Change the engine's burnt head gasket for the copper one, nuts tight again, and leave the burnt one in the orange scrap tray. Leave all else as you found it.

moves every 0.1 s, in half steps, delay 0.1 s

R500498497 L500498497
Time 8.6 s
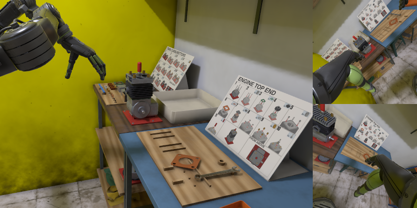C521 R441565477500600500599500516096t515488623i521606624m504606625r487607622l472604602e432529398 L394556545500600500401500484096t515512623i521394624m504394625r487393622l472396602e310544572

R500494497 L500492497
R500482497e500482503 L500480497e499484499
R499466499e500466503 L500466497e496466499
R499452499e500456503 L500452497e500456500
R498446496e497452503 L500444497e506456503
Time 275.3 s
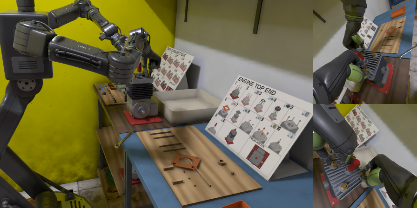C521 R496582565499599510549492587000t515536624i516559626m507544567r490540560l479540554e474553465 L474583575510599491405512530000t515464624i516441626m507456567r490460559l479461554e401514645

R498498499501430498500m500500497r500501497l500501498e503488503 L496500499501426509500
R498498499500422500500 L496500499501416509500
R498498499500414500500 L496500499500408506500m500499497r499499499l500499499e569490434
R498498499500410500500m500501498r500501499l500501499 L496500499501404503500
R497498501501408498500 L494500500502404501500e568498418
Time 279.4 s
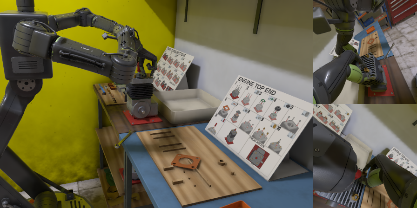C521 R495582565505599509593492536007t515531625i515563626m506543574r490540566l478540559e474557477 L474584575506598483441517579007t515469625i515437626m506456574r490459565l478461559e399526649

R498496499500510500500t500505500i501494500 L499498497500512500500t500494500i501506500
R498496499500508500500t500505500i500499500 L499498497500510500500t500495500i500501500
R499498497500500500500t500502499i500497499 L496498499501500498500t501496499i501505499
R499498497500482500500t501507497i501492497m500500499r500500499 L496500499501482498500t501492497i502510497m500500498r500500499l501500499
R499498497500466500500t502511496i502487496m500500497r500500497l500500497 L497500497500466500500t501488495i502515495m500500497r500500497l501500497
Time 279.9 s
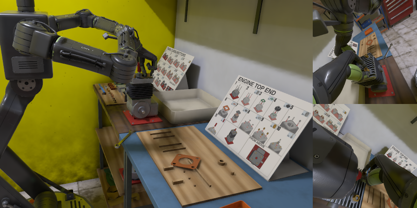C521 R496582565505600509593493536002t515535624i516560626m506544574r490540566l478540559e474557477 L474583576507598483441518579001t515464625i516440626m506456574r490459565l479461559e399527649

R499498497501460498500t501513495i502486495l501500497 L497498497501458503500t501488495i502515494m500500497
R499496497501458498500t501513496m500500497r500500497 L497498497503458503500i502514495m500500497r500500497e502428482
R499496497500458500500m500500497r500500497l501501498 L496498499503458503500t502488496m500500497r500500497l500500498e504446482
R499496497502460501500m500500497l500500498 L494498498501460504500m500500497l501500498e505488493
R499496497502460501500m500500497r500500497l500500498 L494498498501460504500m500500497r500500497l501499498e505520504
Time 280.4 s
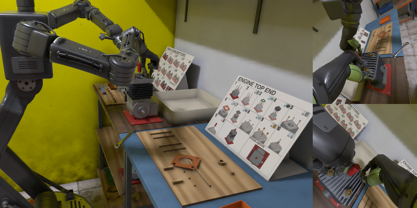C521 R496582565502599510572492569000t516536624i516559625m506544569r491540561l479540555e473557469 L473583575509599487416515552001t514464624i516441626m506456569r490459561l479461555e399514647

R498498499500448500500m500500497r499500497l500500498e500486477 L494500498502448505500m500500497l500499498e517536500
R498498499498430499500 L496498499504428508500m500500497r500499497l500500498
R499498497501418498500m500500497r500501497l500501498 L499498497503414510500m500500497l500500498
R499496497503420499500 L499498497502416507500
R498496499502432501500m500500497l500501498 L496498499501430504500m500500497r499499499l500499499
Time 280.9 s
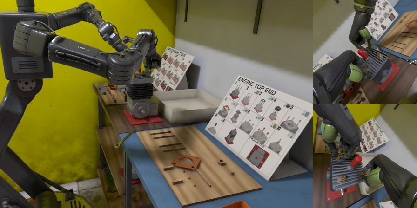C521 R496582565496599510516491598000t515536624i516559625m506544565r490541557l479541552e474554466 L474583575509600495401508490001t515464624i516441626m507455565r491459557l479460552e409518641

R498496499500460500500t500511496m500501498r499501499 L496498501499460502500
R496496501501486498500 L496498501500486500500
Lt502488496r500499499l500499499
Rt501512496r500502499
hold
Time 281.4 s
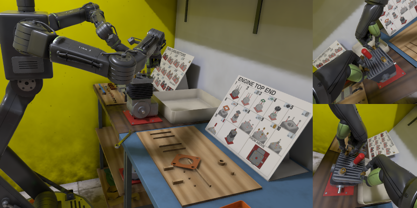C521 R496582565495599509499491600001t515536624i516559625m506545563r490543556l478541551e474555469 L474583575509600496404508472001t515464624i516441626m507455563r490457556l478458551e413518637

hold
R496496499
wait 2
Rt501506498i501493498 Lt501494498i501507498
R496496499498504499500t500501500i500500501 L496498501499504502500t499500500i500501500
R494494498500516500500t500498500i500502500 L496498501499518502500t500502500i500498500
R494496498500532500500t500496500i500503499 L496500501500534500500t500504500i500496500e475500523
R496500499499556502500 L496500501499556496500
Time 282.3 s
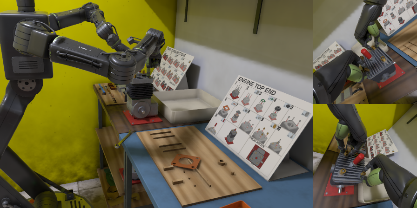C521 R496581565496599509508491599004t515535624i516562626m506545563r490543556l478541551e474554467 L473583575508600496402507481004t515466624i516439626m507455563r490457556l478458551e410518640

R496498501500574500500e496510492 L498498499498574493500
R496496501500574500500 L497498501499576491500
R497498501500566500500 L499496502497568490500e462486522
R498498499500562500500 L499496502496560492500
R499498497500554500500 L500496500496552494500i499500499
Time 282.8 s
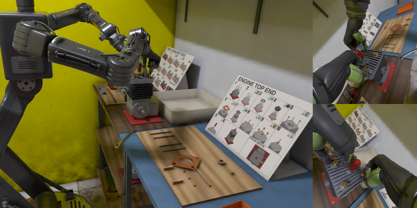C521 R495581565501599510564492576008t514532624i516563625m506545563r490543556l478541551e473556468 L473584575510599489410513542008t515468624i516436626m507456563r490457556l478458551e399517647

R498498499500546500500 L502496501496546494500m500501503r500501502l500501502
R498498499500538500500m500500501r500499501l500500501 L502496501498538495500t500501500m500501504r500501504l500501503e498538510
R496498499500520500500t500499500m500498504r500498504l500499504 L499498497499520497500m500499506r500503505l501502506
Rm500499504l501497504 Li500501500m500500506r500501506l500500504
R496496499500500500500m500499507r500499506l501498505 Lm500500504l500500502
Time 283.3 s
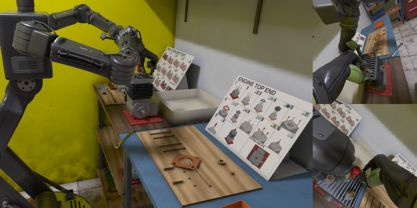C521 R495582565504599510586492551007t515531624i516563625m506544565r490542558l478541553e474557473 L474583575509598484428518567009t515469624i515436625m507456567r490460561l479460555e398521649

Rl500500503 Lr500499503l500500502
R499498497m500500503r500500504l500500503 Lm500500502r500500502
Rm500500502 Lr500500502
R501500498m500500502r500500502l501500502 Lm500500502l500500501
R501500498m500500502 Lm499500502
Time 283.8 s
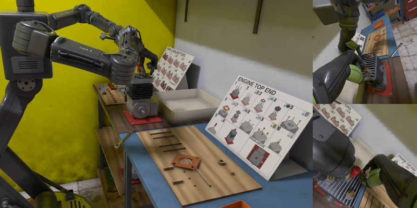C521 R495581565504599510586492551007t514531624i516563625m506543571r490541564l478539558e474556473 L474583575509598484428518567008t515469624i515436625m507457572r490459565l478460558e398521649

Rm500500502r500499501 Lm499500502l501500501
Rr500499501l500500501
Lm500500501
Rt501502500i500498500m500501501 L496498499500502500500t500498500i500503500l500501501
R498498499500504500500t501504500i500496500 L498498499498508499500t500496500i500504500
R498498499500508500500 L498498499498516499500i500505500
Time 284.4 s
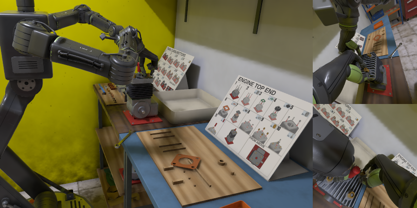C521 R495582565504599510586492550005t515533624i516562625m506544574r490540566l479539560e474557473 L474583575509598483430518569005t515468624i515439625m506457574r490459566l479461560e398523649

R498498499500506500500t500503500i500496500 L499496497501514498500t500496500i501505500
Rt500503500i500501500 Lt500496500i500501500
R497498497500492500500t500501500i500499500 L496498499502490501500t500499500i500503499
R497498497500480500500t500505498i501494498m500500499r500500499l500500499 L496500499502476501500t500494498i501507497m500500499r500500499l500500499
R499498497500470500500t501509497i502488496m500500497r500500497l501500497 L497498497501466503500t501490496i502513495m500500497r500500497l501500497
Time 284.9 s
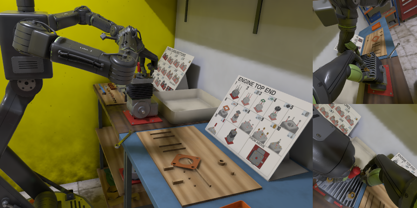C521 R495582565503599509584492554002t515535624i515561626m506544574r490540566l478539559e474557472 L474583575509598484428518567002t515465624i516440626m506457574r490459566l479461560e398521649

R501498498500462500500t501510496i502486495 L495498496502460505500t501489496i502514495e506472489
R499496497502458501500t501510497m500500497r500500497l501501497 L495498496502458505500m500500497r500500497l501499497e508500495
R498496499501452498500i502488496m500500497r500500497l501500498 L495498496502448505500m500500497r500500497l501500497e514518497
R498496499501442498500t500510497m500500497l500500498 L496498499504436508500t503490497m500500497l500500498
R498496499500438500500m500500497r500500497l500500498 L496496499504432508500i502513496m500500497r500500497l500500498
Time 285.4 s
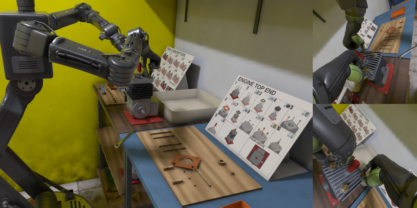C521 R496582565500600510553492585001t515536624i516559625m507544569r490540561l479540555e473556466 L473583575509599491405512529000t514464624i516441625m506456569r490460561l479461555e401520647

R499496497500438500500 L496496499502430507500
R498496499500436500500m500500497r500501497l500501498 L496498499500430506500m500500497r500499497l500499498e551492459
R498496499500436500500 L496498499501430504500
R498496499501436498500 L496498499501430503500
R496498499501436498500m500500497r500501499l500501498 L496498499499430502500t500489497m500500497r499499498l500499499e554494441
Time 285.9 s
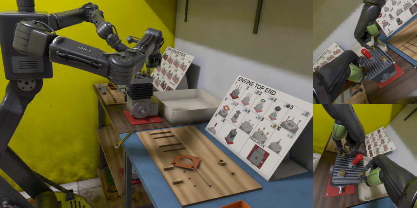C521 R496581565495600508496492600001t515536624i516559625m507544566r490541558l479541553e474555470 L474583575509600497407507464001t516465624i516442625m506456566r490459558l479460553e415519636

R498498499500436500500 L496498499500430500500
R497498501500436500500 L496496499502430501500
R496496501501442498500t502510497m500501499r499501499 L496496499502438501500t500488496m500499499r500499499l500499499
R496496499501452498500 L496498499500450500500e529498455
R496494499500470500500 L496496499500468500500e516484468
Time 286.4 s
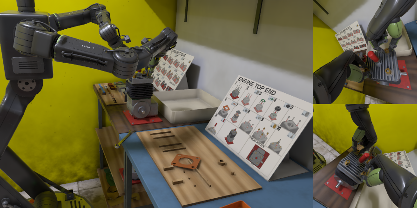C521 R496581565492600505444491582001t514536624i516559625m507545563r490542556l478542551e475552485 L474583575509600502443507418001t516465624i516442625m506455563r490457556l478458551e426518621

R496492499 L496490499e504478482
R496488499 L496486501e498484495
R496482499 L496484499e496488501
R498480499 L498482499e496490501
R498480499 L498480499
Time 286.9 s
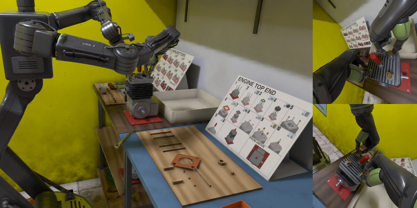C521 R496578565492600505440491580001t515536624i516559625m507545563r490542556l478542551e475550487 L473580574508600503448507415002t516465624i516442625m506455563r490457556l478458551e426514619

R497484501 L498484499
hold
hold
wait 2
L497496501
R496498501
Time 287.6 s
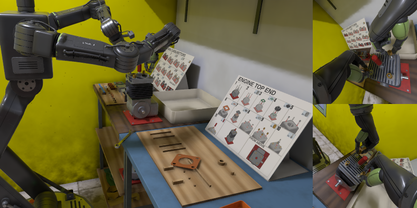C521 R496576565492600504440491580001t515536624i516559625m507545563r490542556l478542551e475549487 L473578575508600503448507415002t516465624i516442625m506455563r490457556l478458551e425513619

Rt503511496r500501499
R496498501
hold
hold
R501494475500528500500t501510497i502489497 L479496516500522500500t500489496i502511496
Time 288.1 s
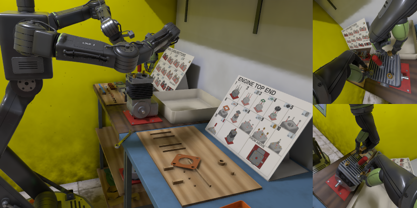C521 R496576565492600504440491580001t516536624i516559625m507545563r490543556l478542551e475549487 L473578575508600503448507415002t516465624i516442625m506455563r490457556l478458551e425513619

R502492448500558500500t501509497i502490497 L460494534500544500500t500490497i501510497
R499492434500574500500t500508498i501491497e491518373 L446494542500558500500t500491497i501509497
R492496435500576500500t501507498e479512375 L442498543500566500500
R474508437502576501500i501492497e469510380 L442510536498570499500t501492497i502508497
R452518440501574503500i501493498 L448524526498570499500
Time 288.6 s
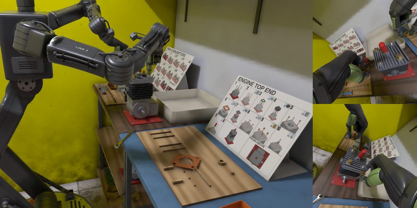C521 R495576549496600509501491600002t516535624i516559625m507545563r490543556l478542551e471554455 L461578585509600498411507455002t515465624i516442625m506455563r490457556l478458551e404514643

R431530445501568503500 L452540514498568499500i501507498
R415540452501562503500 L456554505499566497500e416548550
R415550458501556503500 L464570500499558497500e436548534
R423560461501550503500t500507498 L475584497498544499500e461552524
R443576471503540503500 L487592500498524499500e490558509
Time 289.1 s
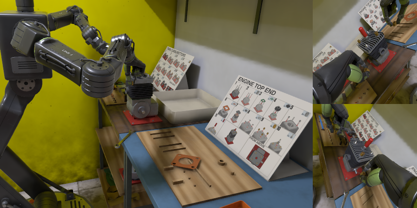C521 R474589536500599512555490583002t516535624i516559625m507545563r490543556l478542551e460558434 L450595586508599492401508510002t515465624i516441626m506455563r490457556l478458551e384527656

R463590480502528501500 L496594501e508560503
R480598491500514500500e483530494 L500594500e517562495
R492602497e474546497 L501594498e517562494
R499602497e468554501 L498592499e514560490
R496604499e471546502 L498588499e510558489
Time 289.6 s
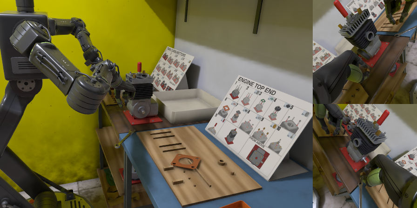C521 R469616533500599513566490575002t516535624i516559625m507545563r490543556l478542551e452570432 L449622586507599491401508513002t515465624i516441626m506455563r490457556l478458551e388544655

R498592499 L498576499e508552490
R498578499 L498560499e505540491
R498556499 L498542499
R500534500 L500524500
R498524499 L500518500
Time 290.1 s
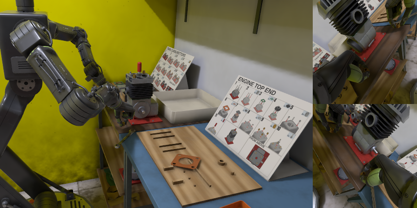C521 R470636534500599513566490575002t516535624i516559625m507545563r490543556l478542551e447578433 L449637586507599491401508513002t515465624i516441626m506455563r490457556l478458551e389554653

R498518499 L500516500
R498510499 L498508499
hold
hold
hold
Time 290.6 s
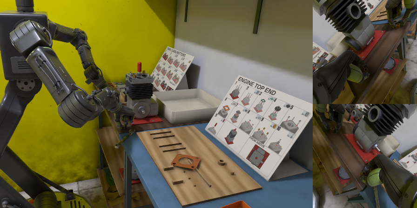C521 R469638534500599513566490575002t515535624i516559625m507545563r490543556l478542551e447579433 L449640586507599492401509513002t515465624i516441626m506455563r490457556l478458551e389556652

hold
L500498500
hold
L500498500
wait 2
Rt501505498i501495498 Lt501495499i501506498
Rt500502500i500498500 Lt500498500i500502500
R498500499t500499500i500501500 L498496499t500501500i500499500
Rt500497500i500503500 Lt500503500i500497500
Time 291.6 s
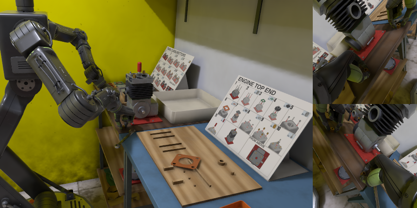C521 R469638534500599513566490575003t515535624i515560626m507545563r490543556l478542551e447579433 L449640586507599491401509513003t515466624i516440626m506455563r490457556l478458551e389555652

Rt500495500i500503499 Lt500504500i500496500
hold
Li499497500m500501504r500500503l501502502
Rt500496501 Lt500501500r500501504l500501503
Rt500496501 Lt500501500m500501508r500502507l501502506
